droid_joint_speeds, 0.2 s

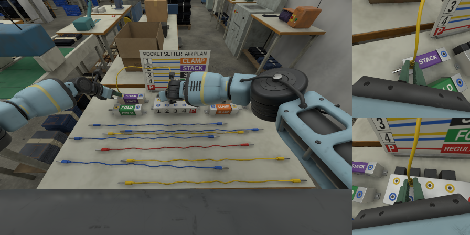R joints 112 1 -117 64 57 -39 70, 680 49 875, 64 24 -73, 34 -94 -1, 12. L joints 98 45 -91 61 104 -33 -24, 714 338 870, 60 -35 -72, -50 -87 1, 11. Torso joints 435. Base. Head 0 52. Camera 167 -2 1340, 62 0 -79, 0 -100 0

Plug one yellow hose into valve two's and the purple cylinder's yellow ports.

[0.03, -0.06, -0.12, -0.09, 0.16, 0.07, -0.06, 1.00, -0.03, -0.04, 0.01, -0.07, 0.02, -0.02, -0.08, 1.00, -0.006, 0.000, 0.000, 0.00, 0.00, 0.00]
